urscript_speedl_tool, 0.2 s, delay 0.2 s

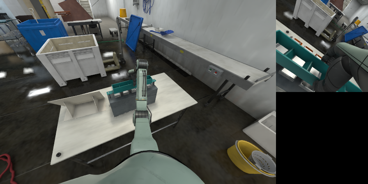R -48 538 661, -1 100 -1, -41 0 91, 54, tips 20 18 149, 27 91 150, 5 91 150, -16 91 145. Base. Head 21 45. Camera 881, 0 71 71, 100 0 0

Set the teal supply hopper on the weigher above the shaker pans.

speedl(in_tool([-0.003, -0.001, 0.006, 0.00, 0.00, 0.00]), a=5)
rq_move(146)
set_thumb([-0.005, -0.150, 0.030])
set_index([0.003, 0.080, 0.011])
set_middle([0.001, 0.050, 0.011])
set_ring([-0.001, 0.019, 0.001])
set_base([0.000, 0.000, 0.00])
set_head([0.00, 0.00])
